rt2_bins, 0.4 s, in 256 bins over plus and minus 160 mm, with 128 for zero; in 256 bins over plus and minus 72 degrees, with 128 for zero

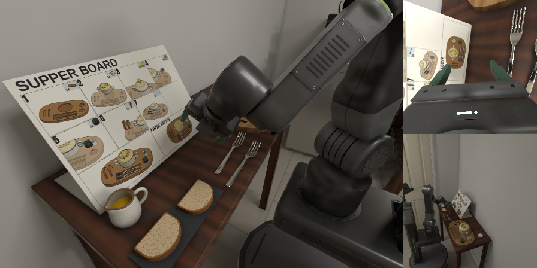R 394 167 89, 60 -31 -73, -80 -26 -54, 94. Base. Camera 122 530 365, 50 -67 -54, -81 -59 -2

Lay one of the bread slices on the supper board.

0 103 174 121 102 139 179 36 128 128 128
